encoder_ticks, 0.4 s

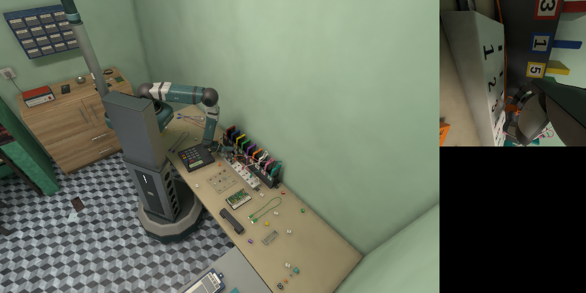R joints 74 83 107 -74 -60, 180 -502 49, -34 -71 -62, 86 -50 10, 3, tips 17 34 106, 20 60 108, 6 45 63. Torso joints 806. Base. Camera -797 -754 1249, 64 24 -73, 37 -93 1
2892,2991,3263,1207,1369,3,17,34,106,20,60,108,6,45,63,806,0,0,2048

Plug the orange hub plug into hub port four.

2894,2994,3257,1208,1367,0,20,49,98,21,45,99,6,45,63,806,0,0,2048
